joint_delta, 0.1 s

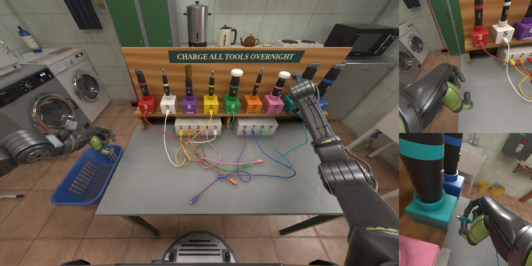R joints 55 35 -25 72 1 -103 98, 609 -480 149, 35 -8 -93, -11 -99 4, 1, tips 19 34 107, 21 56 109, 7 45 62, -10 43 55, -22 42 50. L joints 74 94 -82 125 66 -39 67, 432 333 146, 16 -44 -88, -96 -28 -3, 17, tips 17 -24 106, 17 -69 108, 7 -43 74, -10 -40 66, -21 -40 59. Torso joints 387. Base. Head 0 46. Camera 103 1 557, 69 0 -72, 0 -100 0

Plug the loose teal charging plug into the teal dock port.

R500500500500500500500499t502512494i500488492m500500500r500500500l501500501 L500500500500500500500501t500501501i500499500m500500500r500500500l500500500 B500500500 E499500
